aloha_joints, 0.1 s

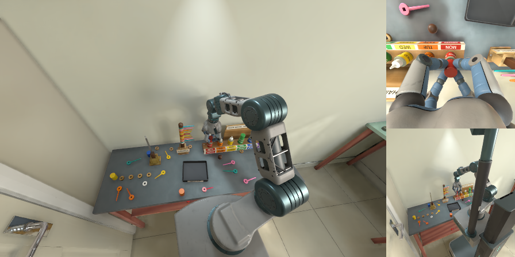R joints 77 -87 35 93 0 52 -29, 518 -87 114, 0 0 -100, 77 64 0, 20, tips 0 -20 155, 21 0 156, 0 19 157, -19 0 157. Torso joints 577. Base. Camera 17 145 789, 66 -16 -73, -23 -97 0
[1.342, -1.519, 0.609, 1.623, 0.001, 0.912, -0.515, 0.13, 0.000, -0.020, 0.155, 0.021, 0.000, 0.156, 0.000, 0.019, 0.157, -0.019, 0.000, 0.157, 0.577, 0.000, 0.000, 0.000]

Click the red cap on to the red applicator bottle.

[1.343, -1.519, 0.624, 1.630, 0.001, 0.889, -0.515, 0.04, 0.000, 0.013, 0.132, -0.028, 0.000, 0.111, 0.000, -0.031, 0.108, 0.030, 0.000, 0.109, 0.577, 0.000, 0.000, 0.000]
